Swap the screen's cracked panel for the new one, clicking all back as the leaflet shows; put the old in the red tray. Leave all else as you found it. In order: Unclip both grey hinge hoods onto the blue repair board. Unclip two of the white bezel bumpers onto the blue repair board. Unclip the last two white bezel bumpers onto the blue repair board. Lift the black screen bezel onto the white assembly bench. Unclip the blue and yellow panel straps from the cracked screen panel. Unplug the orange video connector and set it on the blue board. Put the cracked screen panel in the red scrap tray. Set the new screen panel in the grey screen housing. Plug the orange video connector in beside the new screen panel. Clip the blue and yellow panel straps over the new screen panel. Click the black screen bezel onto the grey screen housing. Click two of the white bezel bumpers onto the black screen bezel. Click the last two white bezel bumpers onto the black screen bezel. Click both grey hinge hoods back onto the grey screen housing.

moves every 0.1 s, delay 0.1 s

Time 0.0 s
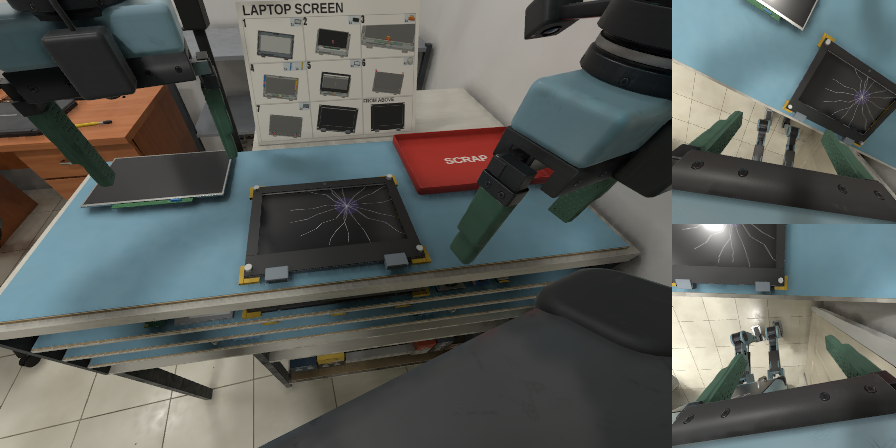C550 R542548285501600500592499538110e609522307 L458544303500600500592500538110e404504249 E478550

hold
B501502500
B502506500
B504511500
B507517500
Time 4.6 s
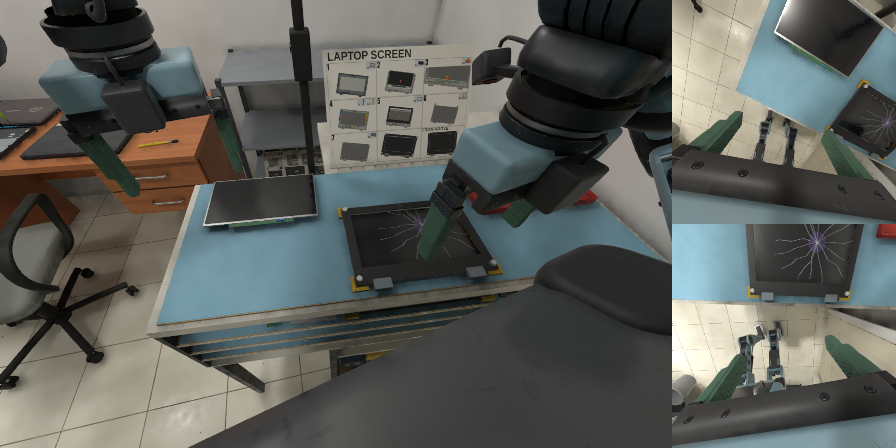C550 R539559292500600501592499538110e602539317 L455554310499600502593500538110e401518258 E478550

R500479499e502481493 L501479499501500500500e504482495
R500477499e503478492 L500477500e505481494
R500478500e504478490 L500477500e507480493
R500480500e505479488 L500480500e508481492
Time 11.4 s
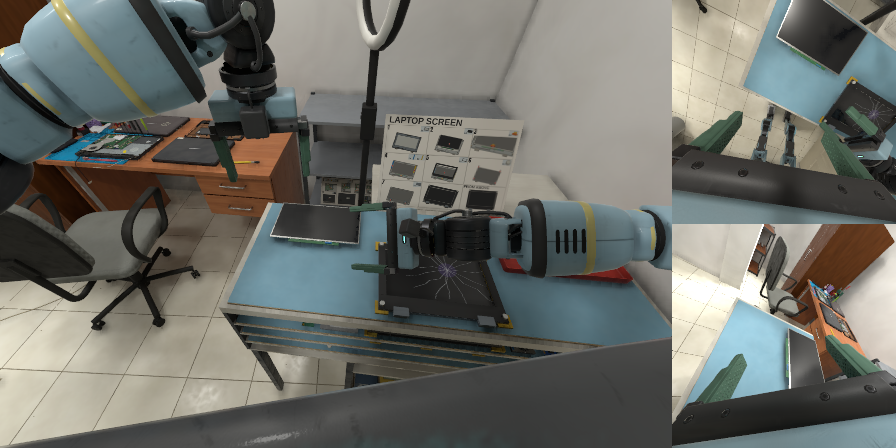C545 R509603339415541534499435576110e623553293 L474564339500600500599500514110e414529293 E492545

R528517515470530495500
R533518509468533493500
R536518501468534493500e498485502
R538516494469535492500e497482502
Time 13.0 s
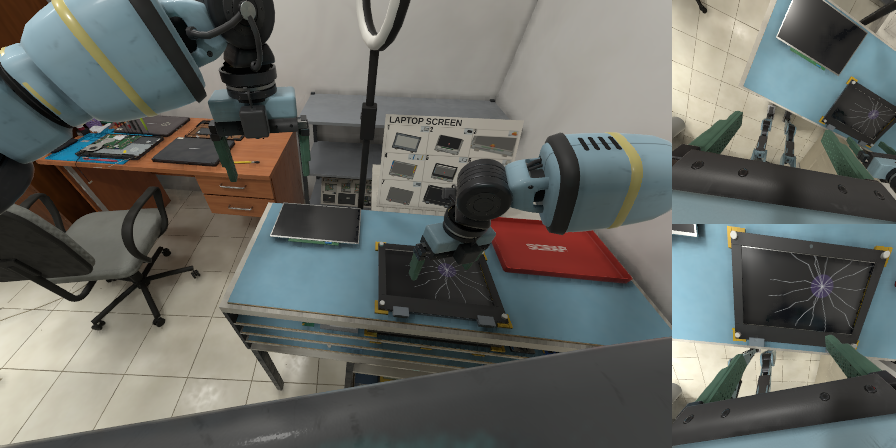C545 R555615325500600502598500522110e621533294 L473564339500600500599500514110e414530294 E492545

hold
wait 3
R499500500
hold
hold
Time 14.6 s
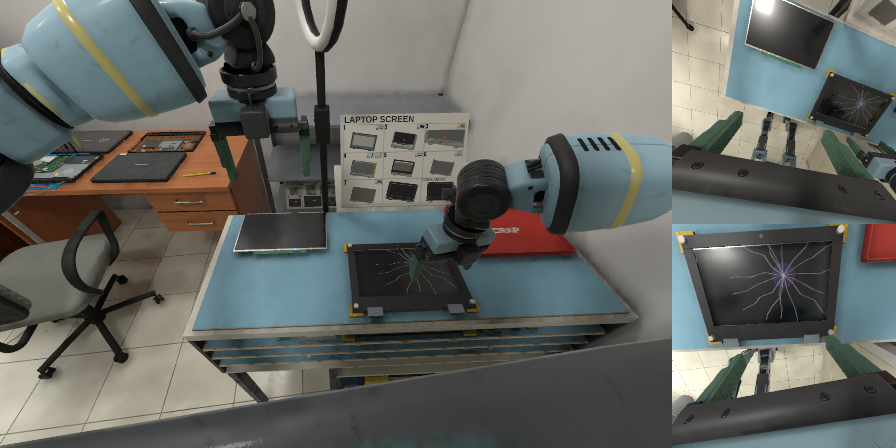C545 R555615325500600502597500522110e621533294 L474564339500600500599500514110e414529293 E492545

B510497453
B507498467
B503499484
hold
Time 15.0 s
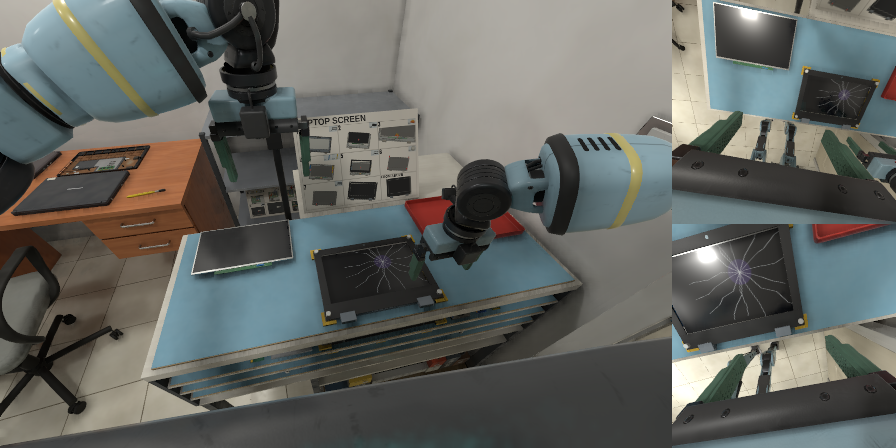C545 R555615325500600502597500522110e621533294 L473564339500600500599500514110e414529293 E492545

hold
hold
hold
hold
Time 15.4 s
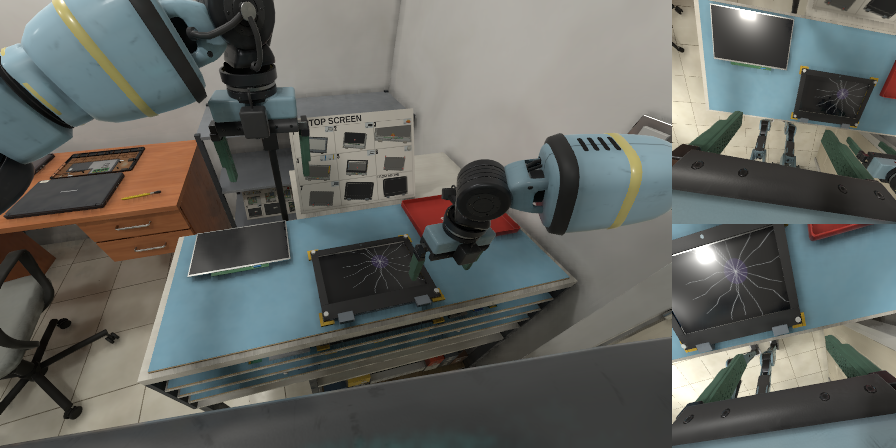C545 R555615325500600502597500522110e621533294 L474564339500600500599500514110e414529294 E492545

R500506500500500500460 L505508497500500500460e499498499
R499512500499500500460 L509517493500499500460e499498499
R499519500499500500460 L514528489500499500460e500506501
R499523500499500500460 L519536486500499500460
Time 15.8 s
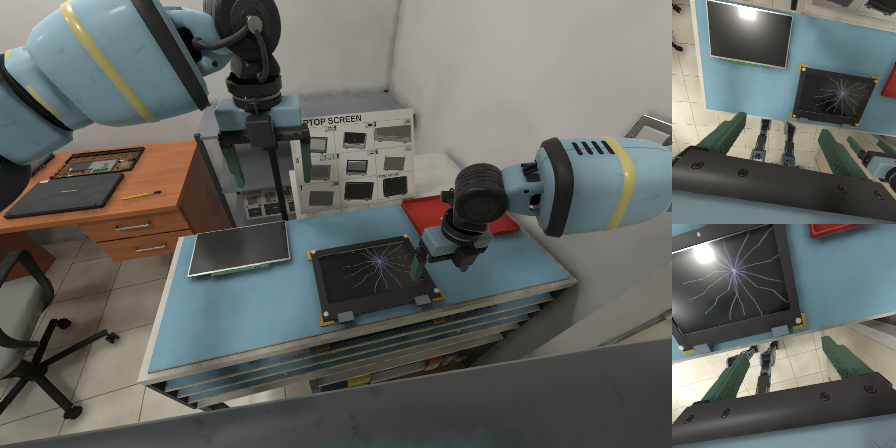C545 R554618325500600501597500522093e620534295 L476568337500600500599500514093e414529293 E492545

R499521500499500500467 L522541484500498500467
R499515501e498511504 L523541484
R500508500e499508502 L523541483500499500500
Re500503500 L522542483500498500500
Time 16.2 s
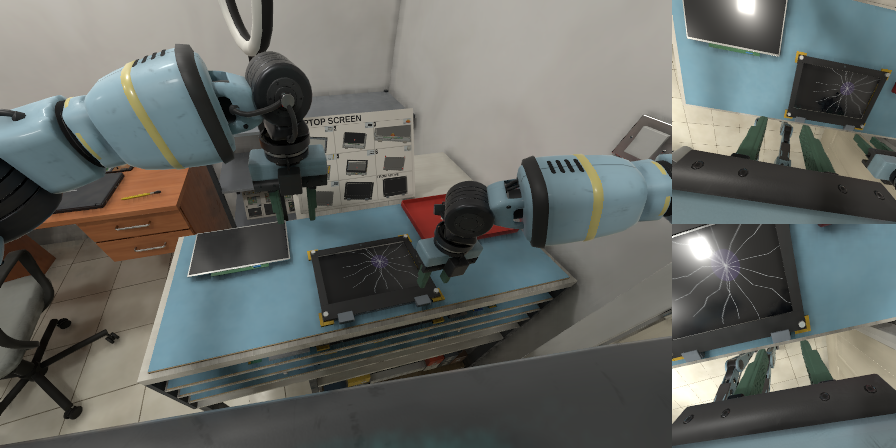C545 R554626325500600500597500523046e618538297 L485585331500600500599500516046e416537295 E492545

R500499500500500500500 L522541484
L522541484500498500500
L522542483
L523542483500499500500
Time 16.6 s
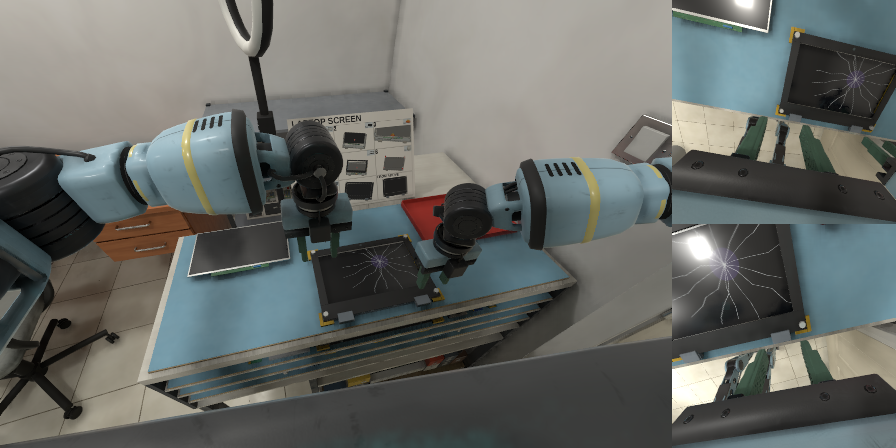C545 R554627325500600500597500522046e618539298 L494603323500600500598500519046e422546298 E492545

L523541484500499500500
L521539485501498500500
L516531488
L511521491
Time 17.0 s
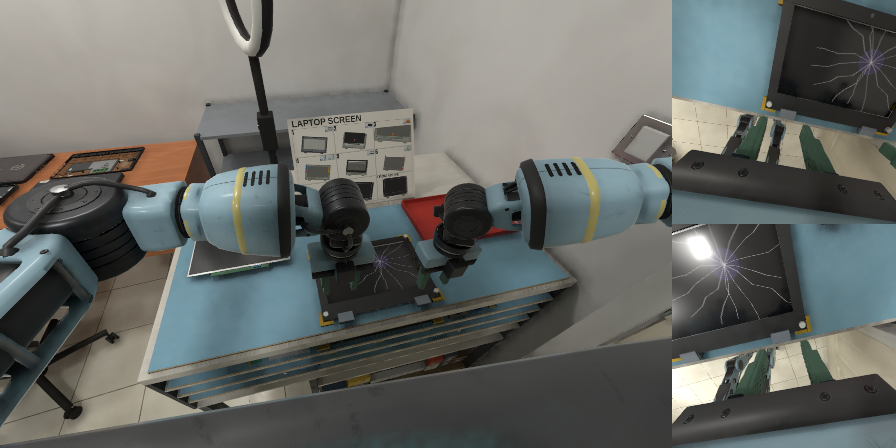C545 R554627325500600500597500522046e618539298 L504621316500600500598500521046e430556299 E492545

L506511495
hold
hold
hold
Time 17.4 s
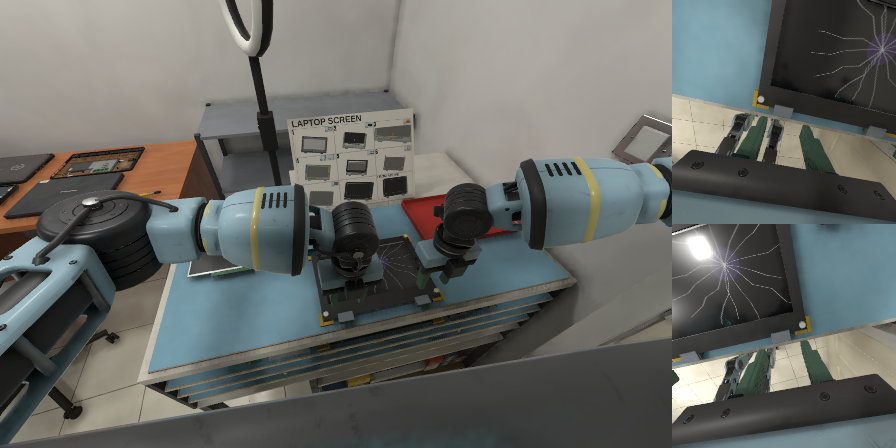C545 R554627325500600500597500522046e618539298 L507627314500600500598500522046e433559299 E492545

hold
R499508500 L499508500
R498518499 L499517500
R498528499 L499527500499499500500
R497532499500499500500 L499531500
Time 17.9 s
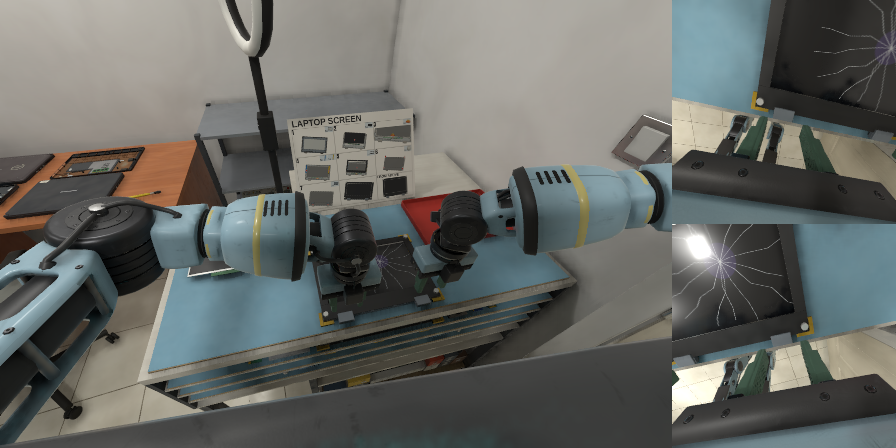C545 R553632325500600500597500522046e617541299 L507632314500600500598500522046e433561298 E492545

R497528498e496522504 L499528499
R498519499e499518501 L500518500
R500513499 L500512500
R500510500 L500510499
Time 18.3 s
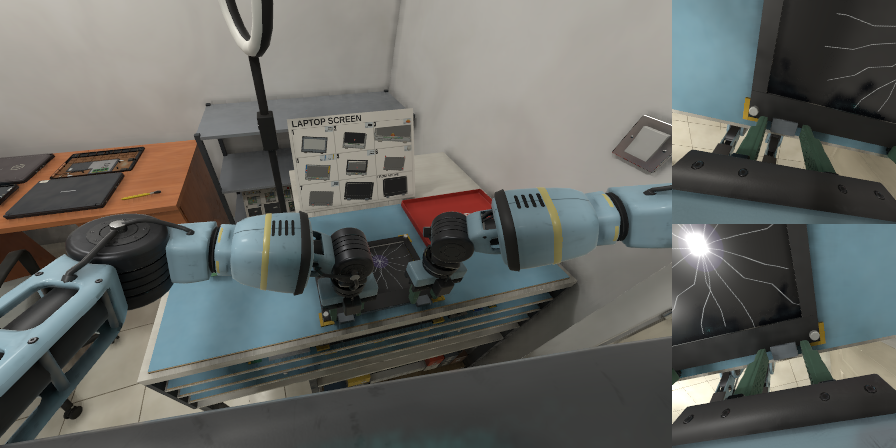C545 R552643325500600500597500523046e615549301 L507642314500600499597500522046e434567297 E492545

R500506500 L500506500
R500504500500500500460 L500504500500500500460
R500503500500500500460 L500504500500500500460
R500503500500500500460 L499504500499500501462
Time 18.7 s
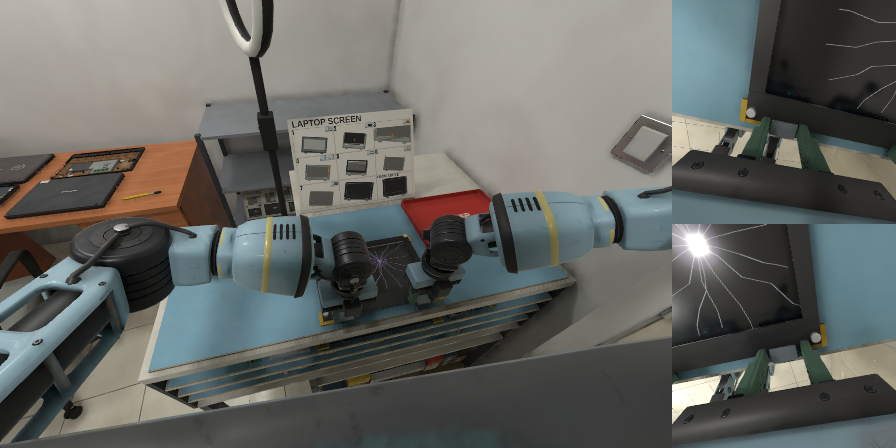C545 R552644325500600500597500523045e615550301 L507643314501600500597499522036e434568297 E492545

L499504500
L499504500500500501500
R501503500500500499460
R501503500500500499490
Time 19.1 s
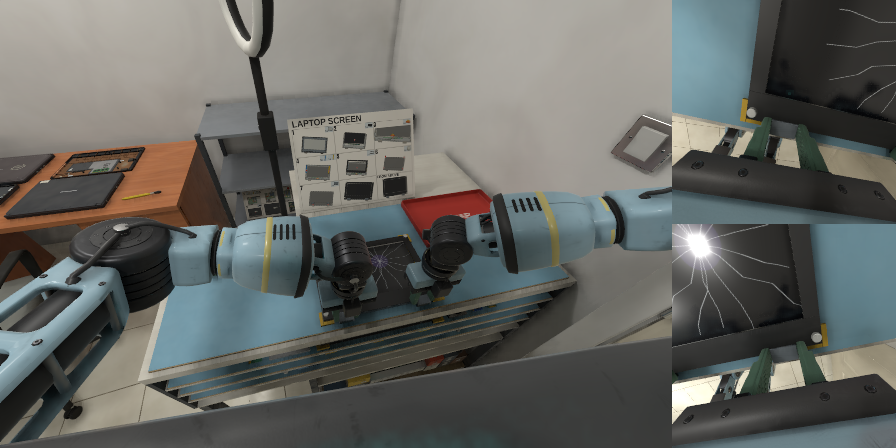C545 R552644325499600500597501523035e615550301 L507643314501600500597499522035e434568297 E492545

R501503500499500499490
R501503500499500499490
hold
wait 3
R501503500498500499500 L499503500497500500500
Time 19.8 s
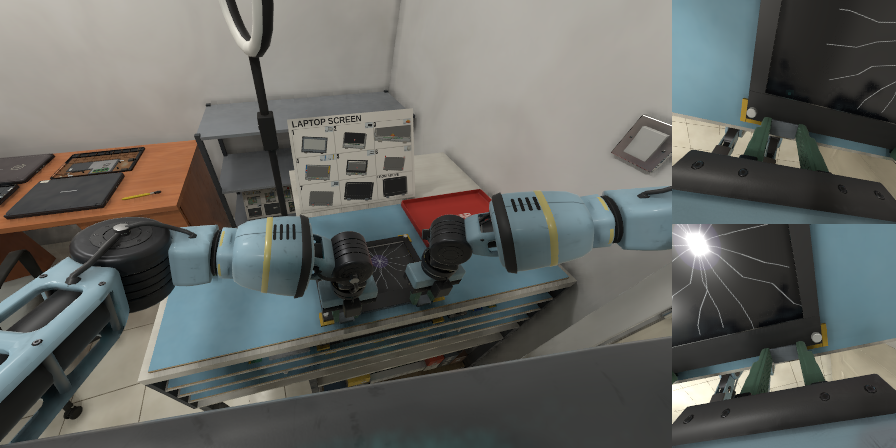C545 R552644325500600500597500523035e615550301 L507643314501600500597499522035e434568297 E492545

R501503500495500498500 L499503500494500499500
R501503500492501497500 L499503500491500499500
R501502500489501497500 L499503499489500498500
R500502500490500498500 L499503499490500498500
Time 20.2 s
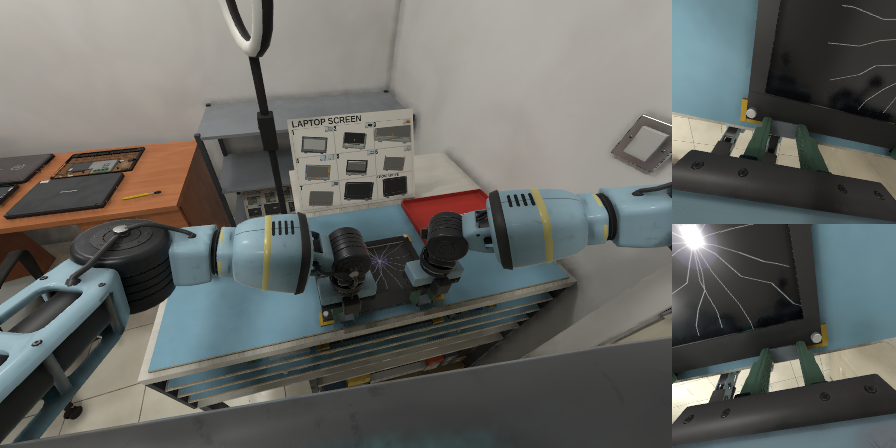C545 R552644325501600494597500523035e613550303 L507643314502600493598499522035e434569297 E492545

R500502500493500498500 L499503499494500499500
R500502500498500499500 L499503500499500501500
R501501500503500500500 L499502500504500502500
R501500500508500501500 L499500500508500502500
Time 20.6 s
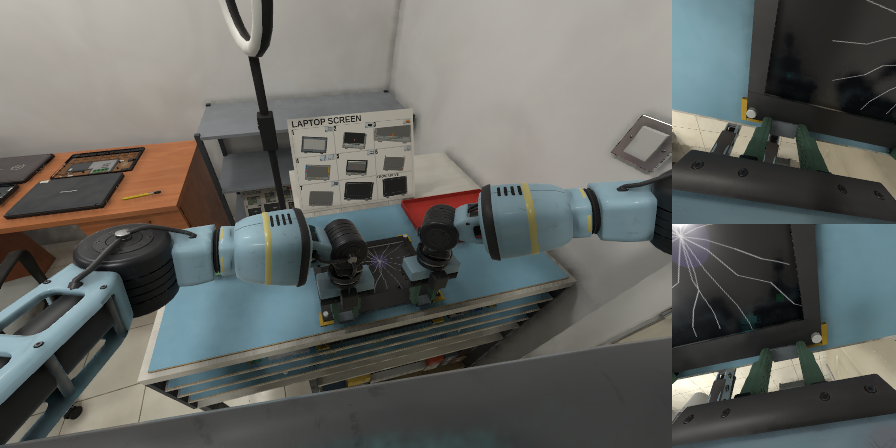C545 R552644325503599485597500523035e611551304 L507643314504599485598499522035e434570296 E492545

R501498500511500502500 L499498500510500503500
R500494500509500502500 L500495500509500503500
R501491500506500501500 L500491500505500502500
R500493500 L499494500502500500500
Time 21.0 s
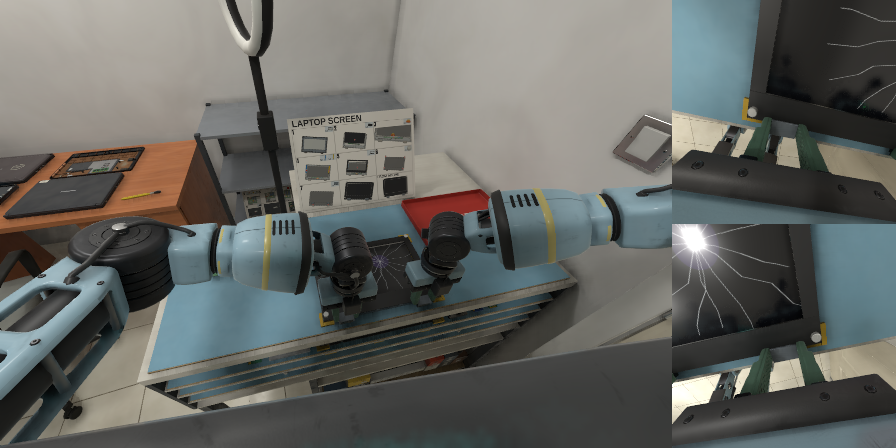C545 R552643324501600497597500523035e615550301 L507642313500600498598500522035e434567297 E492545

hold
hold
hold
R501503500e499498501 L500504500
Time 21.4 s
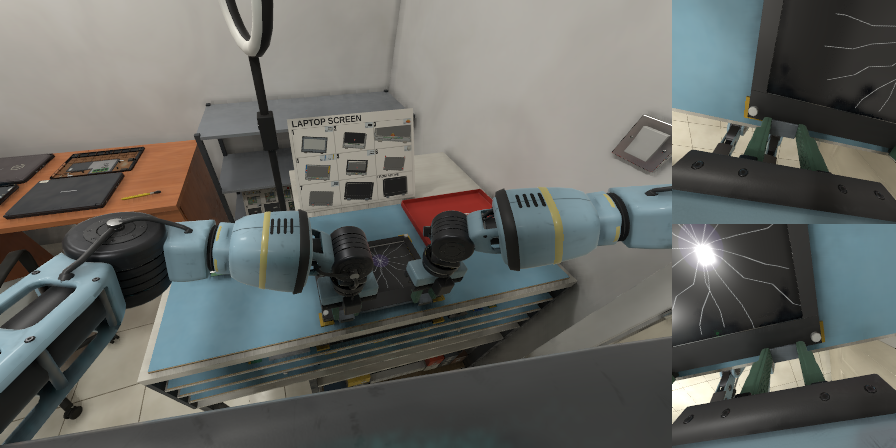C545 R552641324500600500597500523035e616549300 L507640313501600499598500522035e433566297 E492545

R501506500 L500508500
R500508500 L499510500
R500508500500500500511 L499509500500500501511
R501505500 L500506500
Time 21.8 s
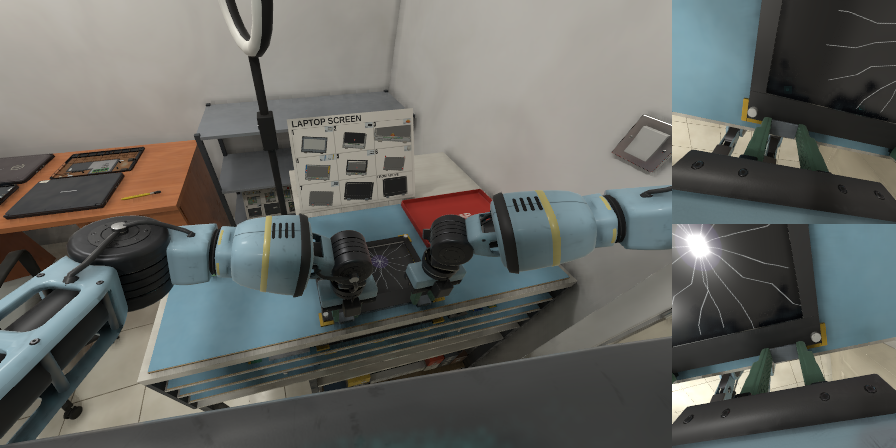C545 R552644325500600500597500523035e615550301 L507643313501600500598499522035e434568297 E492545

hold
hold
hold
R500503499499500499460 L502504500500500500460
R500503499499500499460 L502504500500500500460
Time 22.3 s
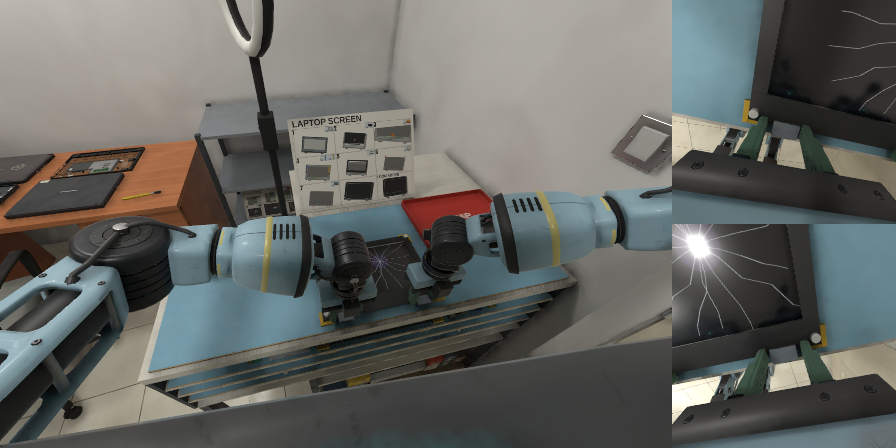C545 R553644325500600501597500523046e615550301 L507643314500600500598500522045e434568297 E492545

R500503499500500500460 L499504499499500501461
R501504500500500500464
hold
hold
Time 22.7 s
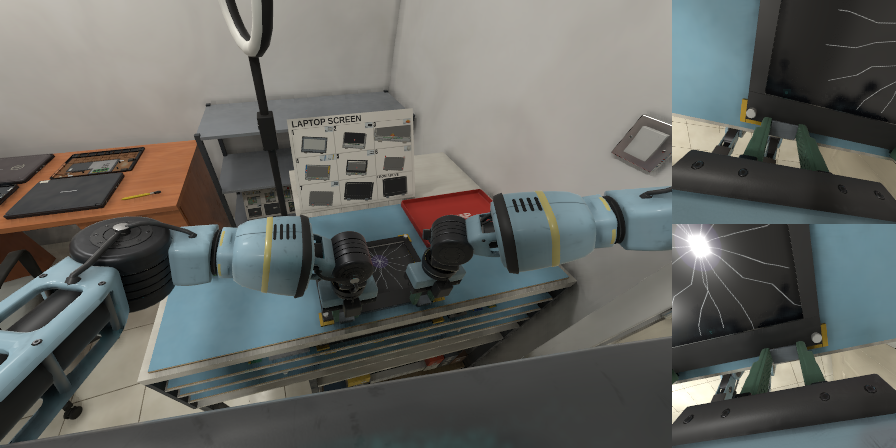C545 R552644325499600500597501523035e615550301 L507643314501600500598499522035e434568297 E492545

hold
R501504500500500499500
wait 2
R501503500497500498500 L499503499496500500500
R501503500493500497500 L499503499492500499500
R501503500488500497500 L499503499488500498500
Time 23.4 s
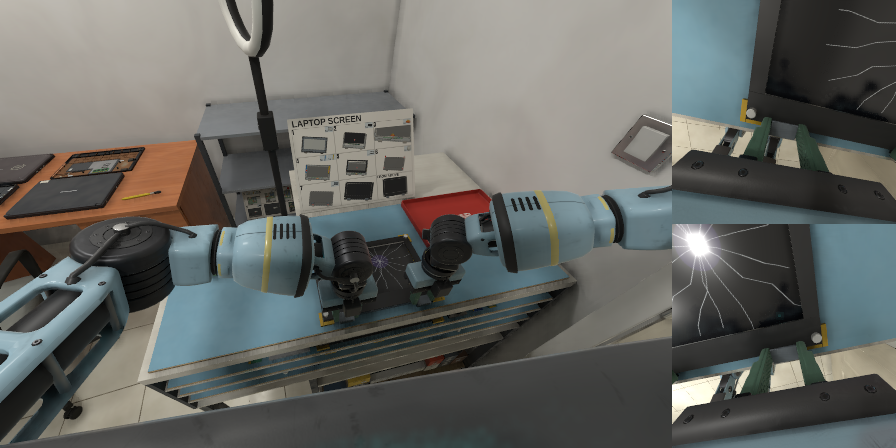C545 R552644325500600498597500523035e614550302 L507643314501600498597499522035e434568297 E492545

R501502500485500497500 L499502499485500497500
R500502500487500497500 L499503499486500497500
R500502500491500497500 L499503499491500499500
R500502500499500499500 L499503499499500501500
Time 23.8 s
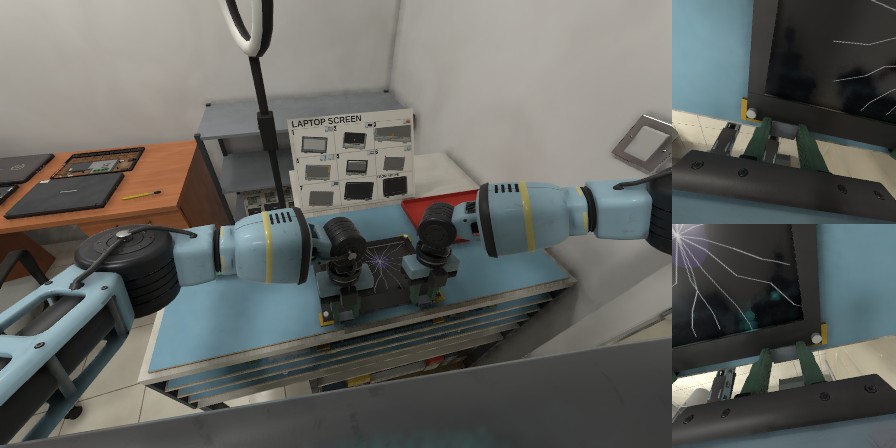C545 R552644325505598480597500523035e609551305 L507643314506598479598499522035e435571296 E492545

R500502500506500501500e505495497 L499502499506500502500
R501501500512500503500 L499501500512500504500
R501499499515500503500 L499499500514500504500
R500495500513500503500 L500495500512500503500
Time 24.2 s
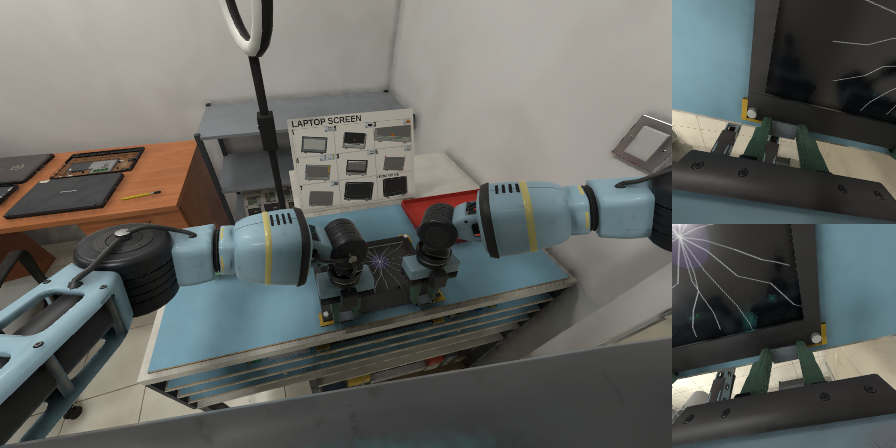C545 R552643325503599486597500523035e611549304 L507643313503599487597500522035e434570296 E492545

R500492500508500502500 L500491500508500502500
R500494499504500501500 L500494500504500501500
L500499499
R500501500
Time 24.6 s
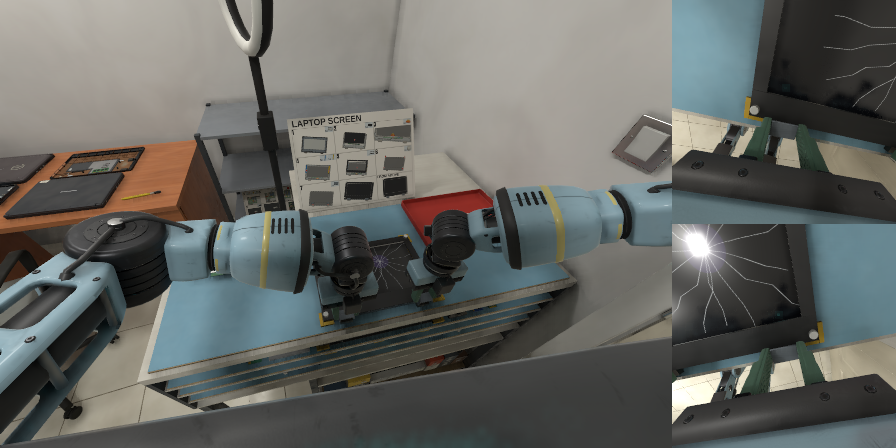C545 R552641325500600500597500523035e615548301 L507640314500600500597500522035e434566297 E492545

hold
hold
hold
R501501499
R501502499
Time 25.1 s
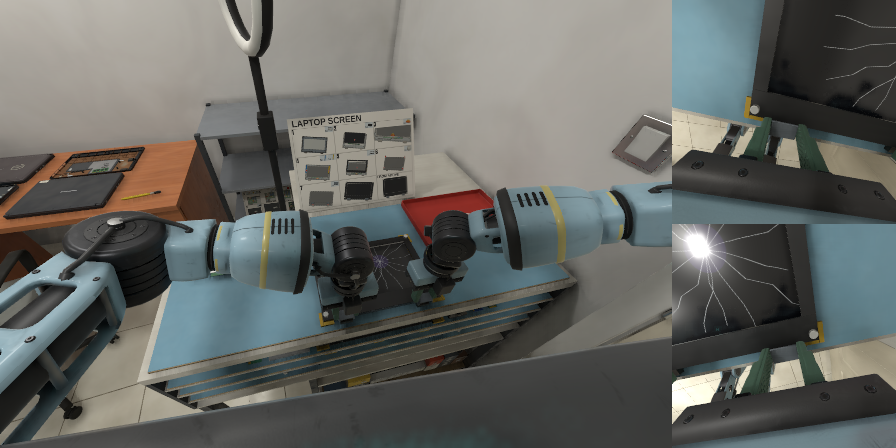C545 R552641325500600500597500523035e616548300 L507640313500600500597500522035e434566297 E492545

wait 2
L500500500
hold
R498498503 L497498501
R495493508 L492494503
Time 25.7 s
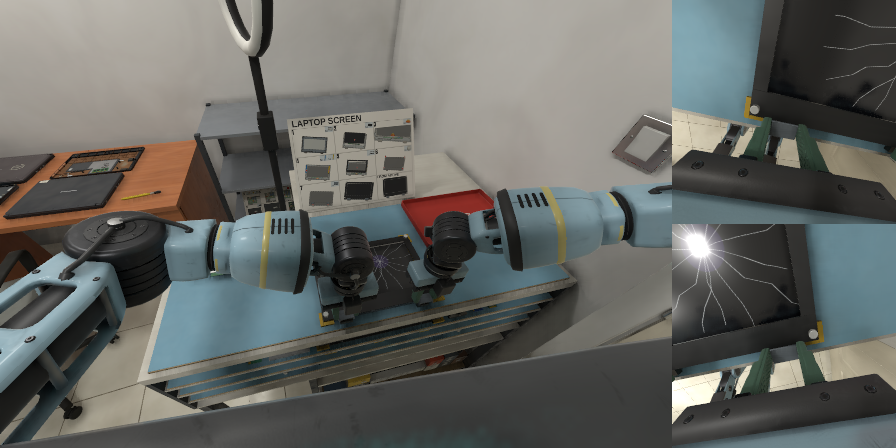C545 R553641324500600500597500523035e616548300 L507640313500600500597500522035e434566297 E492545

R489492519 L481493508
R481496532e475498518 L466496514
R475499541e466500522 L456500517e465492496
R473500544e464503521 L454501518
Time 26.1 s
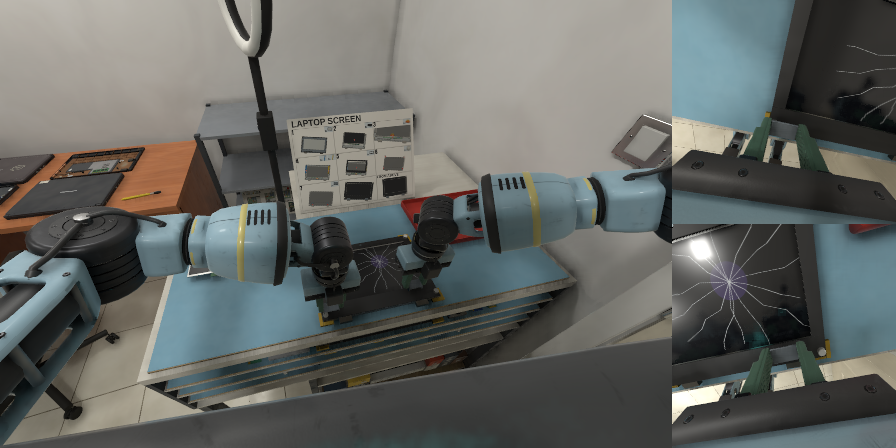C545 R546639335500600500597500523035e610547305 L496638318500600500597500522035e426564297 E492545

R474499545 L462505515
R475500544 L475516509
R475499543 L488519504
R475500543 L496515502
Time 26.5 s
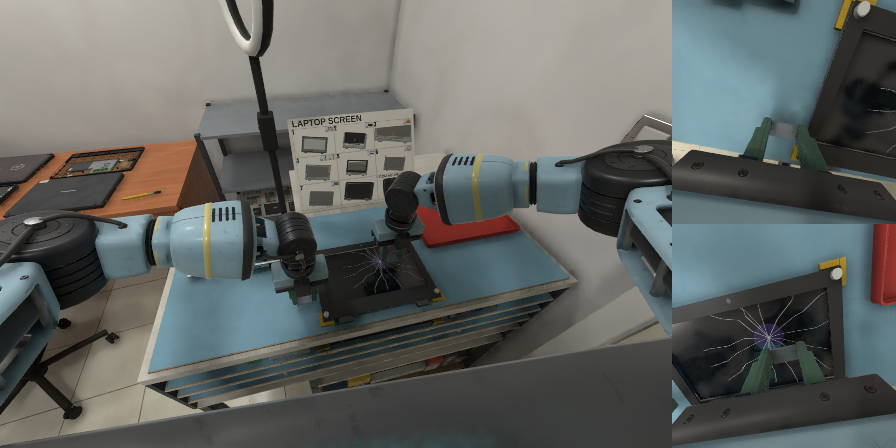C545 R535639354500600499597500523035e594550313 L482642323500600499597500522035e415563294 E492545

R475500542e454511511 L499508501
R476500540e452512508
R479502536e452515504
R485511526
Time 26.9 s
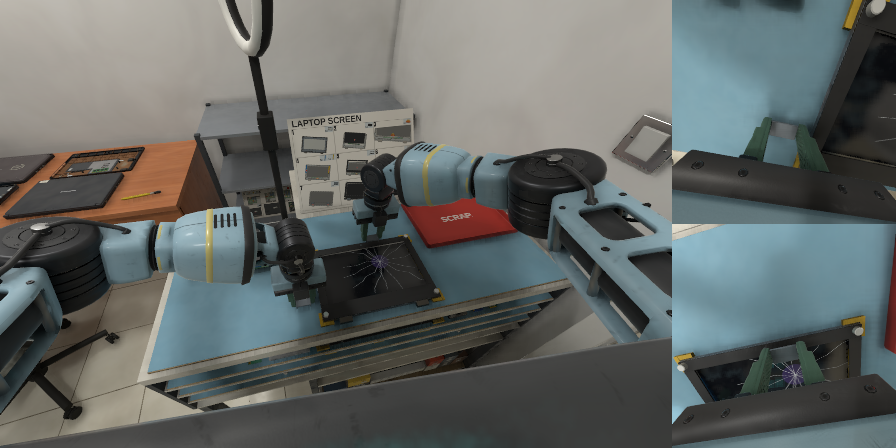C545 R524639372500600499597500523035e574555317 L482645323500600500597500522035e414565294 E492545

R491518516
R497517507
R500512503
R501506501
